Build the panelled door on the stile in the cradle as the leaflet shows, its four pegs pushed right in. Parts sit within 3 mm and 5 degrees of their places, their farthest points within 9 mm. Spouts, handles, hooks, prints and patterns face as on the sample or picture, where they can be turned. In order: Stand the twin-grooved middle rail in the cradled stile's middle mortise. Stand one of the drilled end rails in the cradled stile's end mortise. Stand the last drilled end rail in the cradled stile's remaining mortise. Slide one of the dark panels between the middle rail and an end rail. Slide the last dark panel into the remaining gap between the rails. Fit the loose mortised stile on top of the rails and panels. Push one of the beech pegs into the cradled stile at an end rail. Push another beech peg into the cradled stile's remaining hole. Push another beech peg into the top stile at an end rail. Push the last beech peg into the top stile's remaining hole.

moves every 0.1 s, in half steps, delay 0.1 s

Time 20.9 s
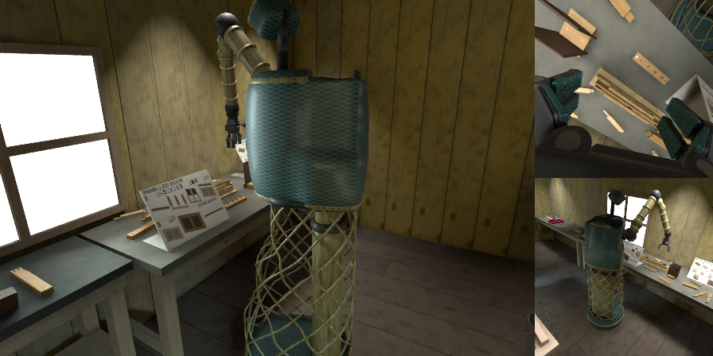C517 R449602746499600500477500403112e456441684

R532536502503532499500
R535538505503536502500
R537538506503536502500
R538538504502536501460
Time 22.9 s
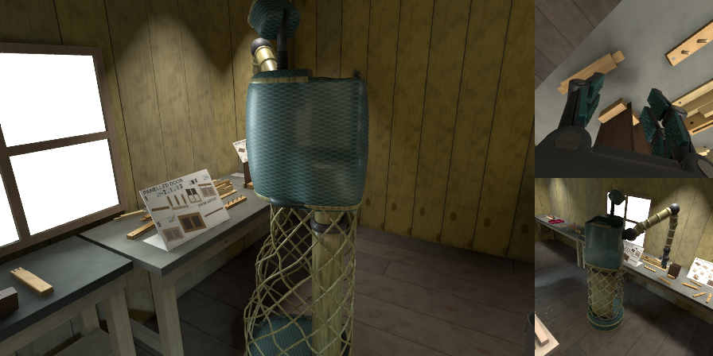C517 R487643752499600506400499501066e499466736

R534536506499536502500e569542534
R536538507499538502500e544540527
R535536509497536501500e537538525
R534538511497536501500e537540525
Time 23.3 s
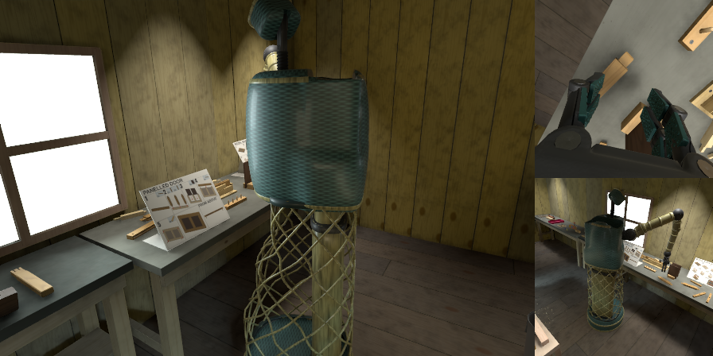C517 R495651754499600505404498528066e514475744

R537538513497536501500
R537538513497536501500
R533534512497532501500
R527528511497528501500
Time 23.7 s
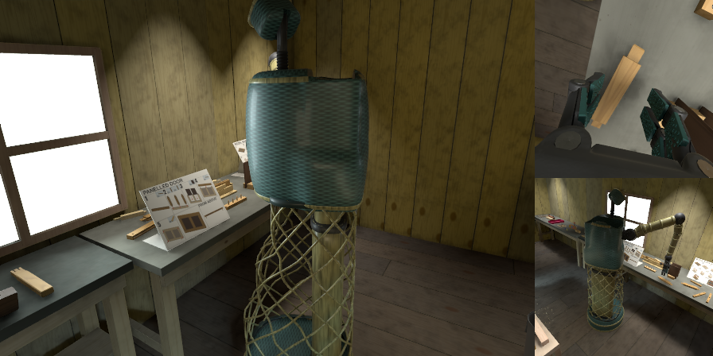C517 R503660757500600502415499553066e520483749

R520520509498522499500e481518507
R512512503498514499500e478512504
R506504499500506500500e489506502
Re499504502
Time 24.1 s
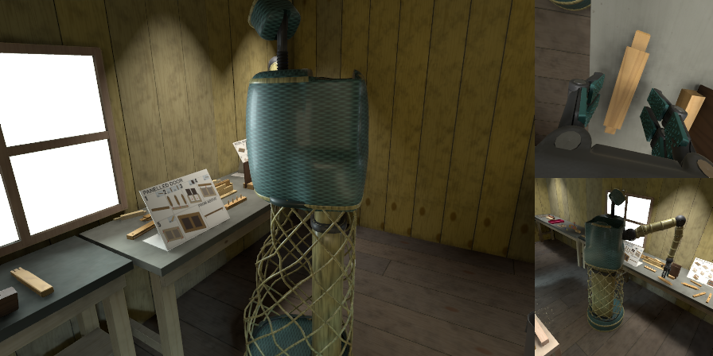C517 R508665759500600500426500567066e519487751

Re499504502
R500498493e493506503
Re489508502
Re489508502
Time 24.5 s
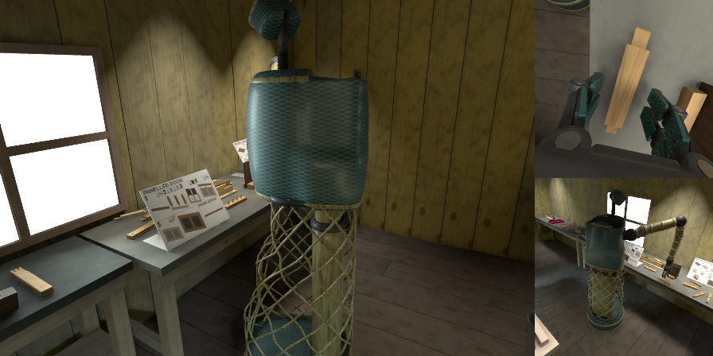C517 R508665760500600500426500567066e520487751

hold
R503502492
R509508501e469516506
R518514512e493524510
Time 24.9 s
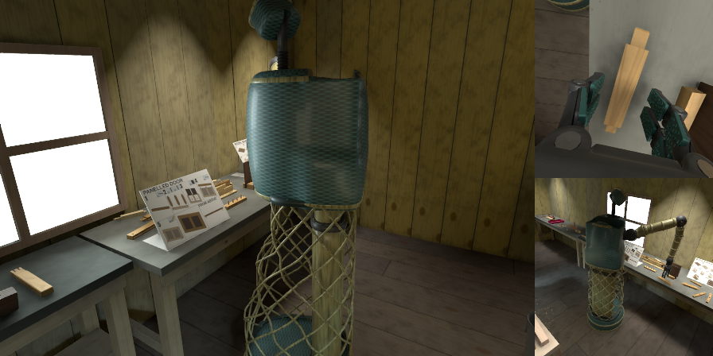C517 R508665760500600500426500567066e520487751

R528524526e545536516
R538534533e580548520
R533546529e560556521
R522558524500500500500e517564521
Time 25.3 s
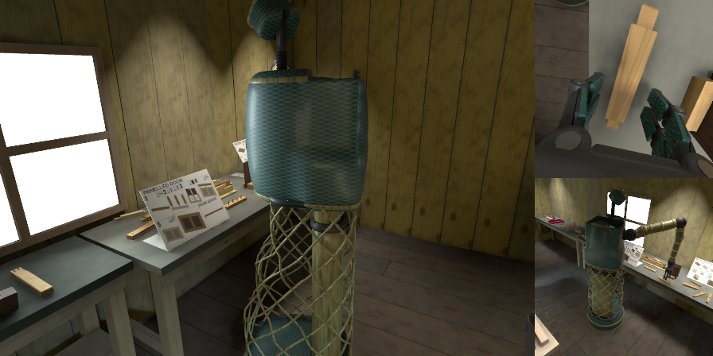C517 R513669766500600500426500567066e525492753

R508554517e491554518
R502538508e478536512
R502520501e477518506
R502506497e482508502
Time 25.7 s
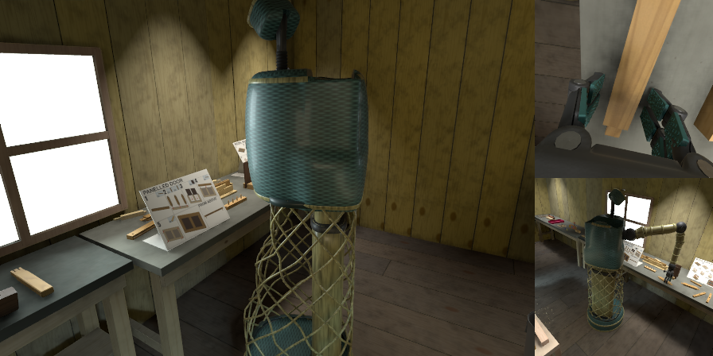C517 R516680770500600500426500567066e526502756

Re494502501
Re506504502
hold
R499494490501500498464
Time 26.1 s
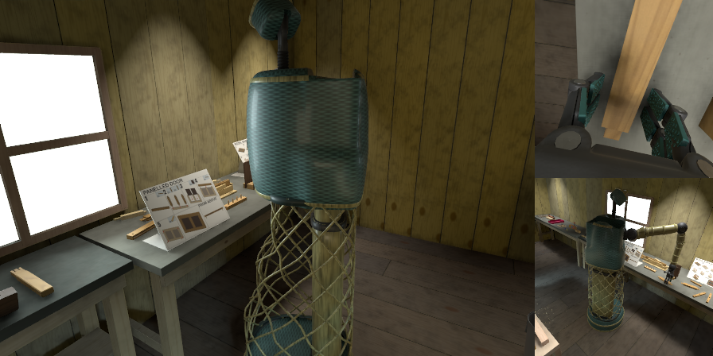C517 R517681771500600500426500567066e520502756

R499496487
hold
hold
hold
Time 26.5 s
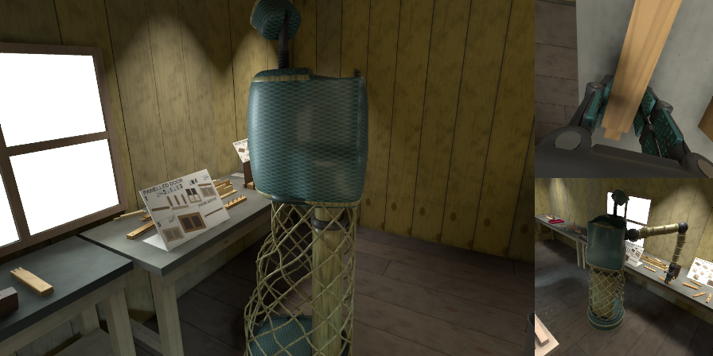C517 R516681770500600499426501567039e516500756

hold
hold
hold
hold
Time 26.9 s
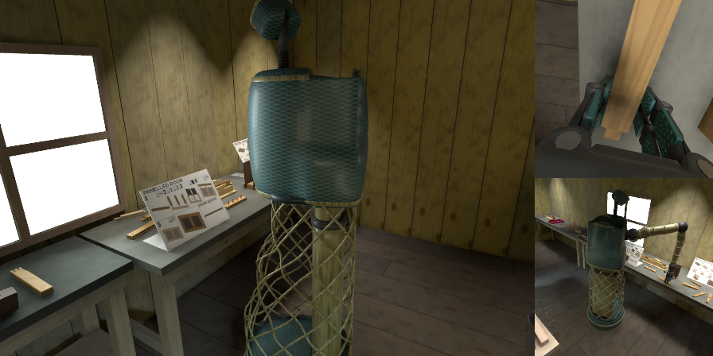C517 R516681770501600499426501567039e514500755

hold
hold
R502500497
hold
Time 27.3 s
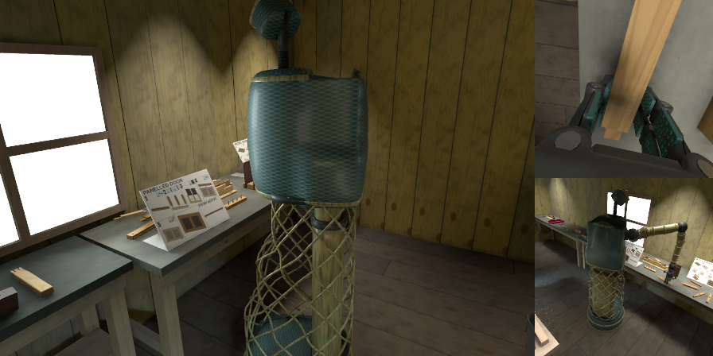C517 R516681769501600499426501567039e515500755

R501500496
hold
hold
R499482497
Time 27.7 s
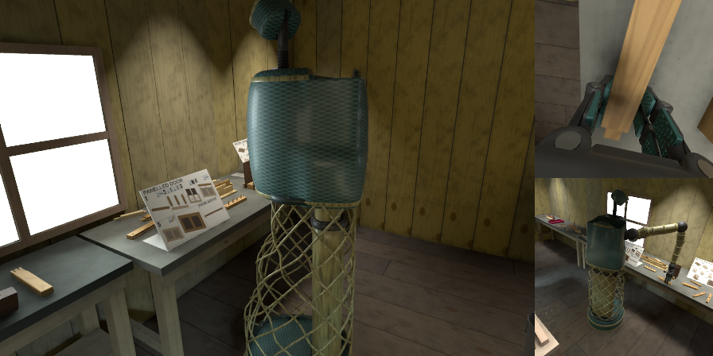C517 R516680769501600499426501567039e515500756

R496464495502500501500
R477456487502504508500
R456456475500510514500e581486494
R431458466500516522500e583492495
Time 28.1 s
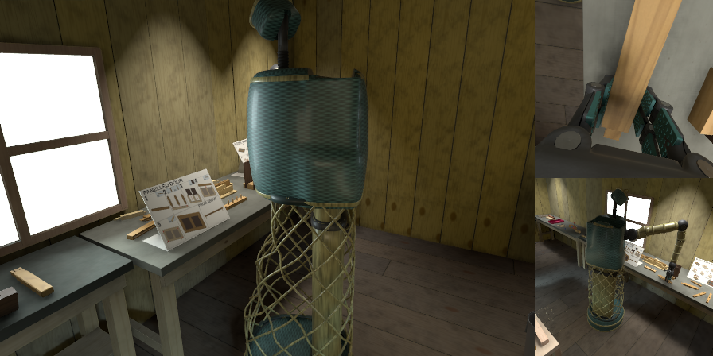C517 R514674769498600499427499568039e520494754

R411460457500520529500
R403464454499522533500
R403466454498522535500e584518504
R400466455498522535500e554520505
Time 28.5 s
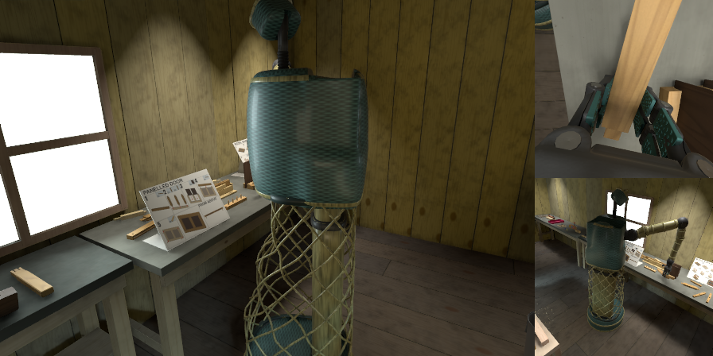C517 R497666761479598500438486577039e525488751

R401468458497522534500e524518507
R399468456497522534500e504518508
R402470456497520534500e484520509
R408472458497520537500e466524508
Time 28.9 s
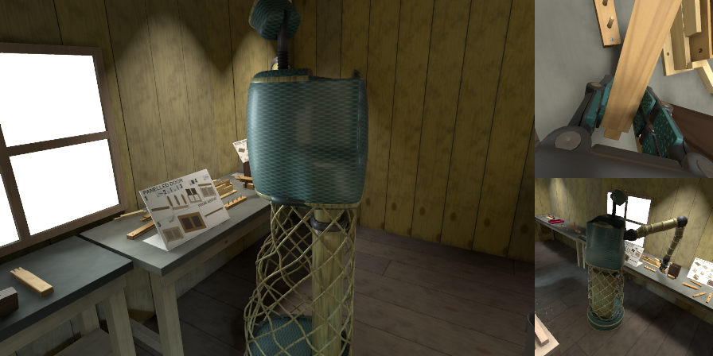C517 R476658751456590504456475586039e521486750

R411474460495520535500e463528509
R414478464495520535500e490538515
R419480467495520535500e522550522
R427482473494520537500e530556523
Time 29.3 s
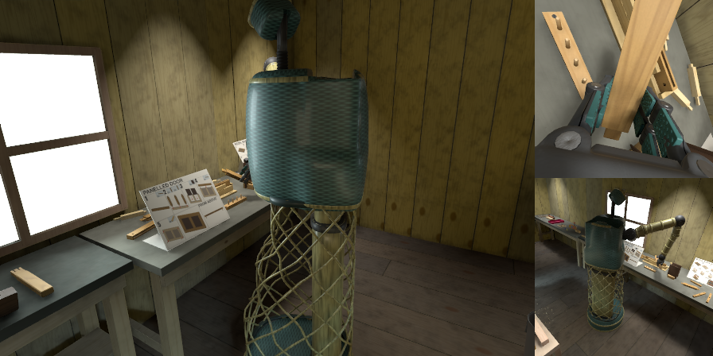C517 R457651742437577511477468592039e513489751

R433482477494520537500e511556519
R437484475494520534500e515562520
R440482472494520534500
R448480470495520535500
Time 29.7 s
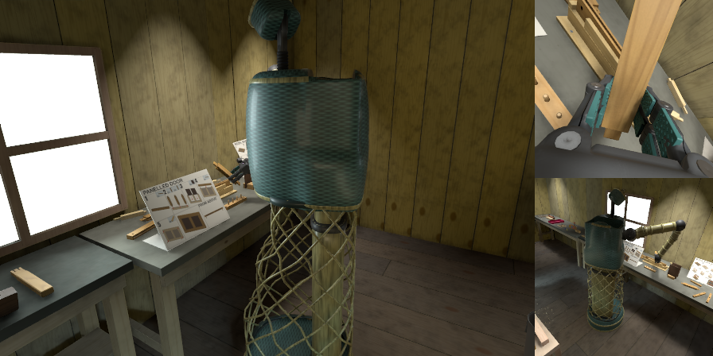C517 R442647737421559519499469595039e517501756

R455480470497520534500
R457484474497520534500
R460488478495520535500
R465488481495520535500
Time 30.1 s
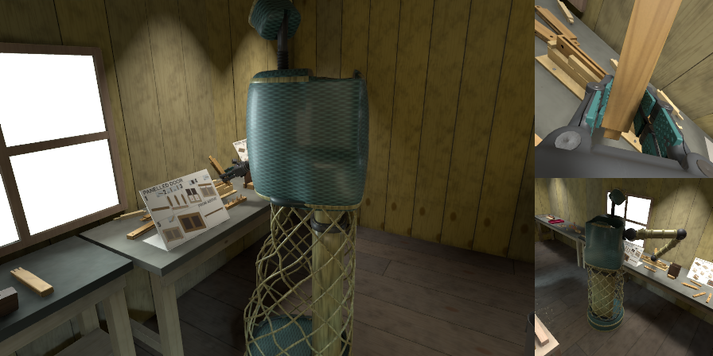C517 R432644732413539530521474594039e530521760

R471488485495520535500
R476490489494520534500
R480492491494520534500
R480492491496518531500e572646461
